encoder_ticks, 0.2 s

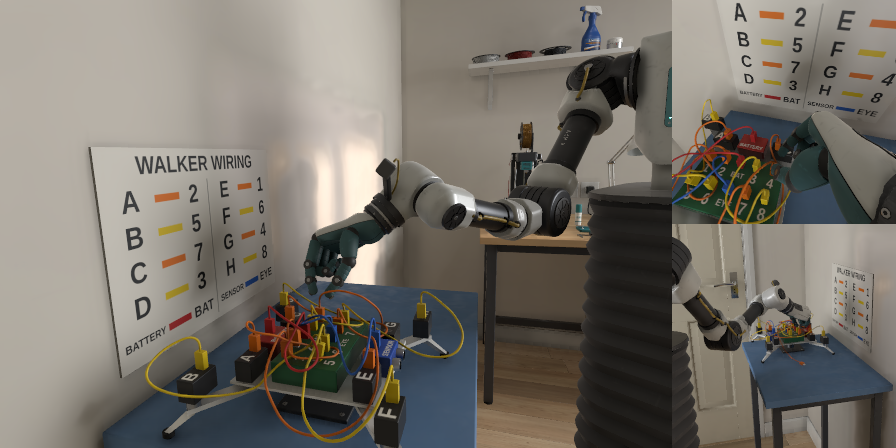R joints 37 2 67 -23 -57 77, 692 -303 128, 52 21 -83, 46 -88 7, 4, tips 15 33 124, 16 60 125, 6 44 74, -10 40 66, -21 39 60. Torso joints 369. Base. Camera 1028 182 324, -60 -79 -16, -79 61 -4
2471,2073,2814,1781,1399,2921,4,15,33,124,16,60,125,6,44,74,-10,40,66,-21,39,60,369,0,0,2048

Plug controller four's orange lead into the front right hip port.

2446,2076,2857,1787,1370,2884,8,15,30,124,16,63,125,6,44,74,-10,40,66,-21,39,60,369,0,0,2048
